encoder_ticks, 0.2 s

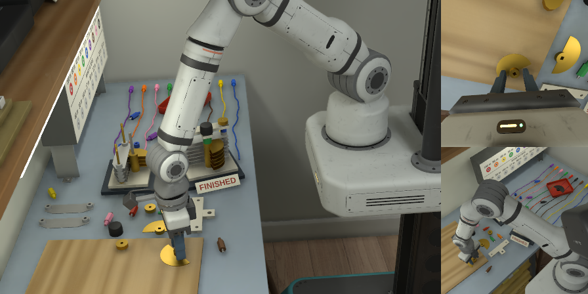R joints -29 43 111 0 26 -165, 495 245 26, 0 0 -100, 25 -97 0, 36. Torso joints 490. Base. Camera 374 1312 924, 1 -85 -52, -100 3 -6
1714,2542,3306,2048,2344,171,36,490,0,0,2048

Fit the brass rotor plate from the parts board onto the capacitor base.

1714,2545,3306,2048,2340,171,36,490,0,0,2048
